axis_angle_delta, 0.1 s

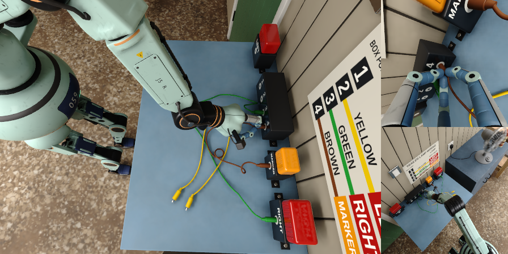R 682 -106 49, 83 10 -55, -56 10 -82, 4, tips 0 -10 144, 10 4 145, -9 3 145. Base. Camera 492 -363 628, -1 39 -92, 100 4 0

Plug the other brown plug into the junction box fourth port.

position: -0.1 0.0 0.2; gripper: 2.8; thumb: 0.0 -1.2 0.2; index: 1.0 0.8 0.2; middle: -1.0 0.8 0.2
base: 0.0 0.0 0.0
